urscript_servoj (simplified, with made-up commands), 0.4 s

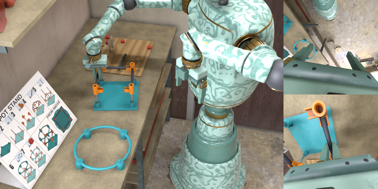R joints 89 41 -103 79 -119 90 -55, 525 -286 125, -1 -4 -100, 92 -38 0, 11. L joints 147 60 -120 131 154 -107 111, 312 253 379, 0 0 -100, -23 97 0, 110. Torso joints 416. Base. Camera 807 1109 1228, -26 -71 -66, -93 37 -4
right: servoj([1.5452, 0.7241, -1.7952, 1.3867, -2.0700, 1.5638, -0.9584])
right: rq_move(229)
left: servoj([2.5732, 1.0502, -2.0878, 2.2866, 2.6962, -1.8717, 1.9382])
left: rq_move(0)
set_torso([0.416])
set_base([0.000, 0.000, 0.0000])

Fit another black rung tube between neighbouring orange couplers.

right: servoj([1.5355, 0.7211, -1.7960, 1.3842, -2.0730, 1.5548, -0.9528])
right: rq_move(201)
set_base([0.000, 0.000, 0.0001])
